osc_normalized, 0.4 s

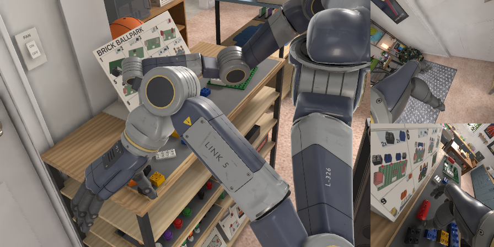R 571 -192 63, 0 -1 -100, -28 -96 1, 72, tips 15 3 124, 24 90 125, 6 90 125, -10 40 66, -21 39 59. L 402 412 295, 0 0 -100, -82 -57 0, 96, tips 15 12 123, 21 -106 124, 4 -106 125, -13 -107 122, -28 -104 102. Base. Camera 144 747 755, 27 -75 -60, -96 -28 -9

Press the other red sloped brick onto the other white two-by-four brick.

[-0.002, 0.008, -0.022, 0.000, 0.004, -0.010, -0.50, 0.000, 0.000, 0.000, 0.000, 0.000, 0.000, 0.000, 0.000, 0.000, 0.000, 0.000, 0.000, 0.000, 0.000, 0.000, -0.002, -0.002, 0.001, 0.000, 0.000, 0.000, -1.00, 0.000, 0.000, 0.000, 0.000, 0.000, 0.000, 0.000, 0.000, 0.000, 0.000, 0.000, 0.000, 0.000, 0.000, 0.000, 0.000, 0.000, 0.000]
